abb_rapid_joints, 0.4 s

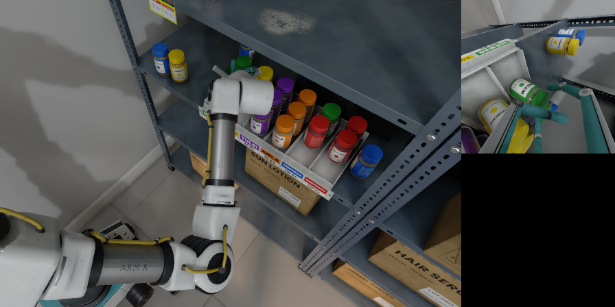R joints 38 32 -30 103 62 -63 -3, 717 -76 882, 48 65 -59, 55 30 78, 82, tips 0 54 154, 25 14 199, -53 30 200. Torso joints 316. Base. Camera 183 -520 1573, 40 33 -85, 63 -77 0
MoveAbsJ [37.7,31.8,-29.8,103.3,62.4,-63.4,-2.9], vmax, fine, tool0;
g_MoveTo 82.4;
Set_thumb [0.0,53.6,154.0];
Set_index [24.8,14.4,199.2];
Set_middle [-52.6,30.0,199.7];
Set_torso [315.6];
Set_base [0.0,0.0,0.0];

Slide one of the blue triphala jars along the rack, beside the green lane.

MoveAbsJ [36.2,29.1,-30.1,107.0,50.0,-62.5,9.2], vmax, fine, tool0;
g_MoveTo 82.8;
Set_thumb [0.0,53.7,153.9];
Set_index [25.3,14.3,199.3];
Set_middle [-52.1,29.9,199.7];
Set_base [0.1,0.0,0.0];
